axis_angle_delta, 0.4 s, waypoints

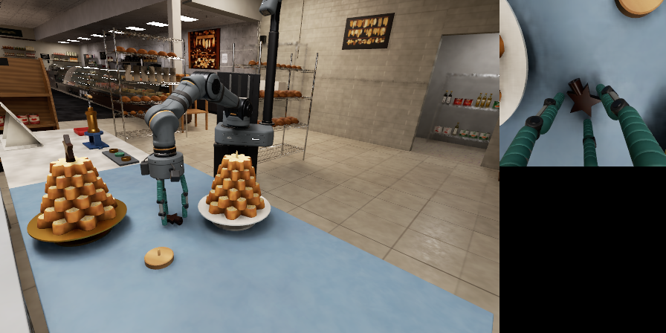R 669 -156 820, 3 5 -100, 97 -26 1, 64. Camera 1381 80 1249, -94 0 -33, -2 100 6

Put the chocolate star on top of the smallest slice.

position: 0.0 0.0 -0.6; rotation: 0.41 -0.90 -0.15 0.2
